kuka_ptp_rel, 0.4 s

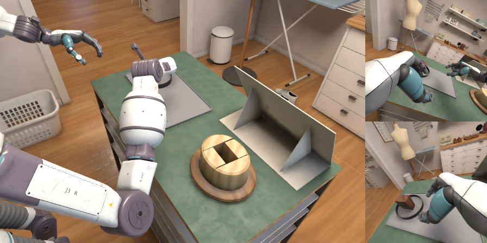R joints 45 23 -34 110 25 -62 76, 739 24 176, 18 71 -68, 97 -25 -1, 37, tips 22 18 153, 21 97 155, 8 54 93. L joints 60 86 -67 132 31 -18 113, 559 237 235, 18 -79 -59, -97 -23 0, 66, tips 21 -15 153, 30 -101 154, 6 -101 155. Torso joints 526. Base. Camera 162 -718 779, 50 51 -70, 71 -70 0

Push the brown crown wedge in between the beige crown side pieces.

R: PTP_REL {A1 6.18, A2 -8.93, A3 -3.98, A4 -11.97, A5 -4.64, A6 1.02, A7 -0.59}
R: GRIP(37.4)
L: PTP_REL {A1 -1.28, A2 3.64, A3 0.27, A4 -0.93, A5 -0.44, A6 4.44, A7 1.82}
L: GRIP(66.6)
